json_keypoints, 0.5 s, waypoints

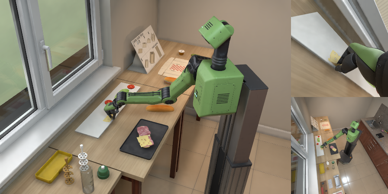R 517 -474 28, -17 -18 -97, 83 -56 -4, 0, tips 15 36 125, 17 51 126, 6 44 74, -10 40 66. Base. Camera 606 1194 1281, -15 -82 -55, -99 17 2
{"arm": {"points": [537.2, -453.0, 144.5, 508.7, -468.8, 28.5, 525.3, -480.0, 27.7], "thumb": [15.2, 35.6, 125.2], "index": [16.6, 51.3, 125.6], "middle": [6.3, 43.7, 74.5], "ring": [-9.8, 40.2, 65.8]}, "base": [0.0, 0.0, 0.000]}

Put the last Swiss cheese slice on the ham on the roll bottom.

{"arm": {"points": [507.5, -453.9, 150.0, 505.9, -469.1, 30.5, 522.6, -480.3, 33.5], "thumb": [15.0, 44.7, 122.6], "index": [17.7, 44.0, 123.5], "middle": [6.3, 43.7, 71.5], "ring": [-9.8, 40.2, 62.8]}}
